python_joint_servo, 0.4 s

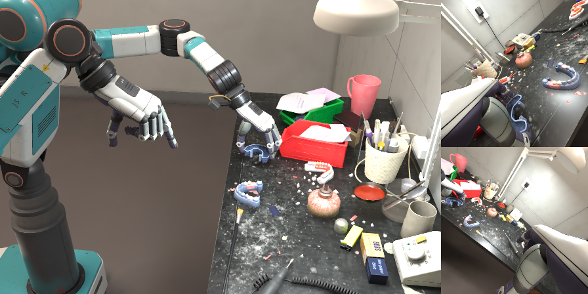R joints 115 77 -60 117 88 -98 38, 473 -338 282, 0 0 -100, 100 0 0, 65, tips 15 -10 122, 16 103 119, 6 36 87, -9 32 79, -18 33 70. L joints 102 30 -91 90 63 -58 52, 679 16 46, 2 -8 -100, -95 32 -5, 69, tips 16 -5 123, 21 -91 122, 4 -88 123, -12 -82 120, -28 -83 106. Torso joints 207. Camera 691 -1035 735, -9 84 -54, 99 11 0
right.servo_j([2.015, 1.336, -1.051, 2.034, 1.536, -1.714, 0.670])
right.gripper.move(0.065)
right.move_thumb(0.015, -0.010, 0.122)
right.move_index(0.016, 0.103, 0.119)
right.move_middle(0.006, 0.036, 0.087)
right.move_ring(-0.009, 0.032, 0.079)
right.move_little(-0.018, 0.033, 0.070)
left.servo_j([1.783, 0.519, -1.596, 1.574, 1.095, -1.007, 0.902])
left.gripper.move(0.069)
left.move_thumb(0.016, -0.005, 0.123)
left.move_index(0.021, -0.091, 0.122)
left.move_middle(0.004, -0.088, 0.123)
left.move_ring(-0.012, -0.082, 0.120)
left.move_little(-0.028, -0.083, 0.106)
torso.move(0.207)

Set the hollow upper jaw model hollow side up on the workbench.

right.servo_j([2.014, 1.335, -1.051, 2.034, 1.536, -1.714, 0.671])
right.move_little(-0.018, 0.033, 0.071)
left.servo_j([1.769, 0.522, -1.600, 1.571, 1.081, -0.997, 0.903])
left.gripper.move(0.054)
left.move_thumb(0.017, -0.019, 0.122)
left.move_index(0.020, -0.076, 0.123)
left.move_middle(0.004, -0.086, 0.122)
left.move_ring(-0.012, -0.081, 0.120)
left.move_little(-0.028, -0.083, 0.107)
